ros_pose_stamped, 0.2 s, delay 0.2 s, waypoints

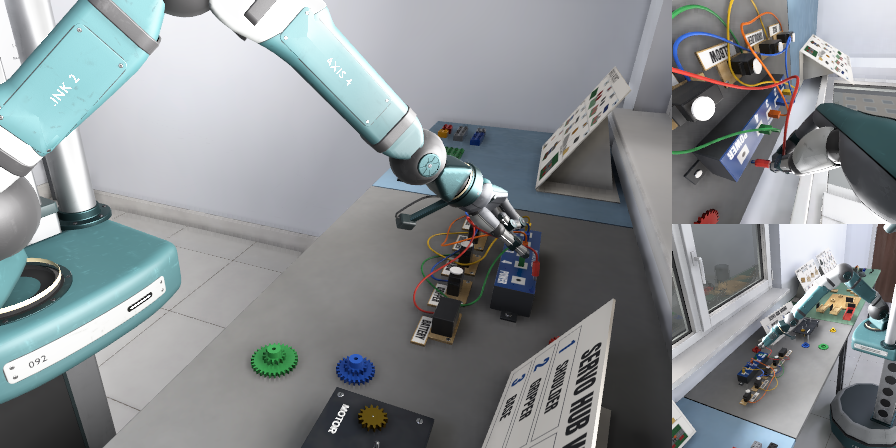R 547 499 100, 72 2 -69, -2 100 1, 0, tips 13 41 126, 17 49 125, 6 45 62. Base. Camera 636 -205 452, -46 77 -44, 86 52 1
pose: {position: {x: 0.5473, y: 0.4985, z: 0.1002}, orientation: {x: -0.007, y: 0.920, z: 0.006, w: 0.393}}
gripper: {position: 0.0000}
thumb: {thumb_x: 0.0133, thumb_y: 0.0407, thumb_z: 0.1256}
index: {index_x: 0.0171, index_y: 0.0490, index_z: 0.1248}
middle: {middle_x: 0.0064, middle_y: 0.0452, middle_z: 0.0624}
base: {forward: 0.0000, left: 0.0000, turn_left: 0.000}

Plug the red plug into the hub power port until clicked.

pose: {position: {x: 0.5463, y: 0.4989, z: 0.1140}, orientation: {x: -0.014, y: 0.920, z: 0.011, w: 0.392}}
thumb: {thumb_x: 0.0167, thumb_y: 0.0595, thumb_z: 0.1193}
index: {index_x: 0.0197, index_y: 0.0354, index_z: 0.1192}
middle: {middle_x: 0.0064, middle_y: 0.0452, middle_z: 0.0623}
